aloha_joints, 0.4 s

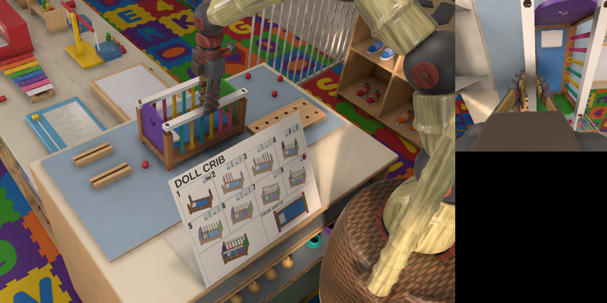R joints -15 27 26 77 0 50 -80, 664 175 194, 1 0 -100, 100 9 1, 21. Torso joints 231. Base. Camera -225 736 1037, 58 -42 -70, -55 -84 5
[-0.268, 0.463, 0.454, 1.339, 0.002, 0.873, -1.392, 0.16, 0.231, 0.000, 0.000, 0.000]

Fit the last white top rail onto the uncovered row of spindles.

[-0.268, 0.472, 0.462, 1.339, 0.003, 0.856, -1.392, 0.00, 0.231, 0.000, 0.000, 0.000]
